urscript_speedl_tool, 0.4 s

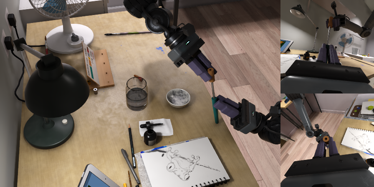R 189 595 665, 67 54 -50, -66 12 -75, 16. L 234 699 652, -86 -48 18, 21 -1 98, 12. Base. Camera 799, -1 71 70, 100 1 0

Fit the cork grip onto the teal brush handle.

speedl(in_tool([-0.005, 0.000, 0.005, 0.00, 0.00, 0.00]), a=5) # right
rq_move(255) # right
speedl(in_tool([0.000, 0.000, 0.000, 0.00, 0.00, 0.00]), a=5) # left
rq_move(254) # left
set_base([0.000, 0.000, 0.000])
